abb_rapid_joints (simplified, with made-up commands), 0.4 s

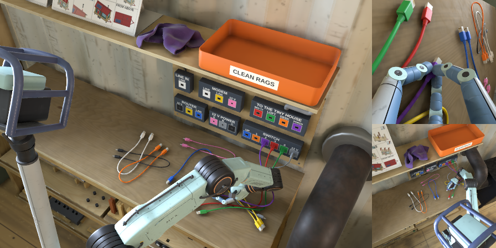R joints 26 63 64 -143 -95 93, 477 -87 16, -30 78 -55, 76 54 36, 6, tips 0 -11 147, 5 3 144, -10 12 148. Torso joints 283. Base. Camera -358 -457 1298, 61 37 -70, 52 -86 0
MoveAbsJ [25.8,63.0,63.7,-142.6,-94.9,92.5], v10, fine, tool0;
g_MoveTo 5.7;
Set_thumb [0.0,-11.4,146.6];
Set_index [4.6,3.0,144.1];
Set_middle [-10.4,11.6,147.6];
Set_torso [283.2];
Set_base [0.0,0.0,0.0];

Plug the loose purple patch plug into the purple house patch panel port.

MoveAbsJ [25.8,62.3,64.4,-142.6,-94.7,92.4], v10, fine, tool0;
g_MoveTo 0.0;
Set_thumb [0.0,-1.6,141.7];
Set_index [-2.9,-1.2,138.9];
Set_middle [2.3,-1.2,138.8];
